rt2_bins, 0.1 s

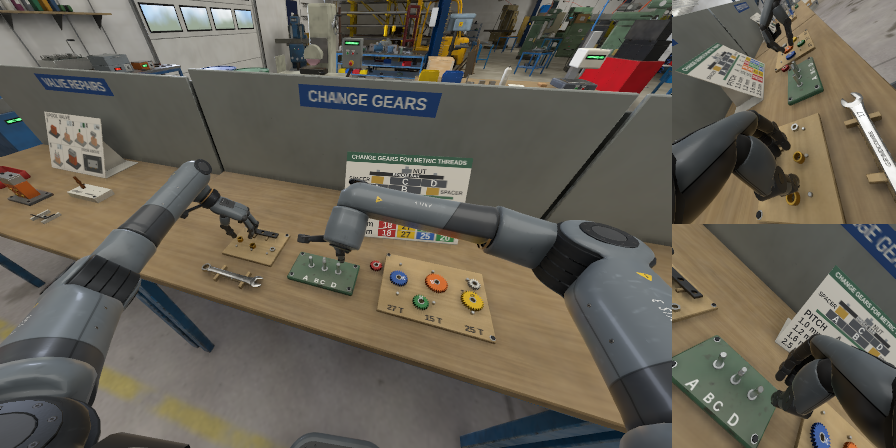R 547 42 116, 1 0 -100, 100 -4 1, 17, tips 17 29 124, 25 61 124, 6 64 125, -13 40 67. L 626 388 74, -1 0 -100, -23 97 1, 36, tips 17 -20 124, 26 -73 125, 6 -73 124, -13 -40 67. Base. Head 7 42. Camera 133 11 602, 74 9 -67, 12 -99 0

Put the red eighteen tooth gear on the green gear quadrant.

0 133 115 125 128 128 131 123 128 124 128 128 132 128 128 132 128 128 128 128 128 128 128 128 128 128 158 128 128 128 128 128 128 128 128 128 128 128 128 128 128 128 128 128
